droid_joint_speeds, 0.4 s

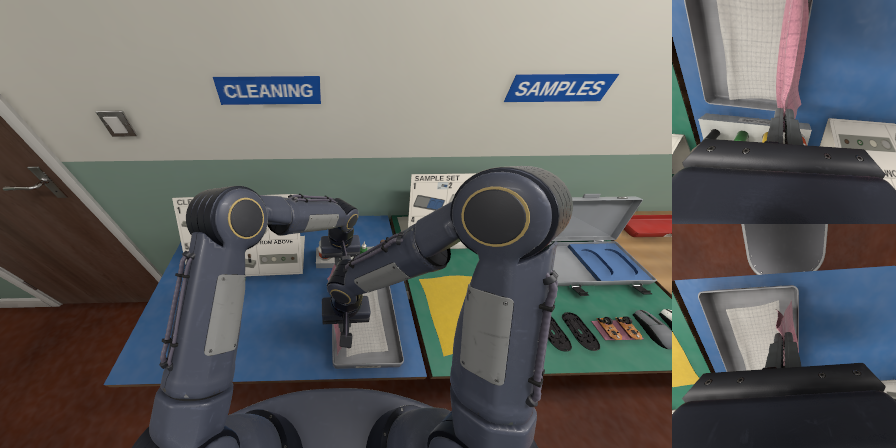R joints -29 39 4 123 -36 34 63, 324 -31 141, 0 1 -100, -3 100 1, 2. L joints -22 60 7 76 -29 57 46, 518 -26 142, -1 1 -100, -3 100 1, 3. Torso joints 588. Base. Camera 54 -3 804, 70 -2 -71, -2 -100 0

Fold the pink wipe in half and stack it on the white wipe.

[0.06, 0.21, -0.26, 0.11, -0.25, -0.39, 0.04, 1.00, -0.07, 0.29, -0.04, -0.16, -0.02, -0.12, 0.08, 0.95, 0.000, 0.000, 0.000, 0.000]
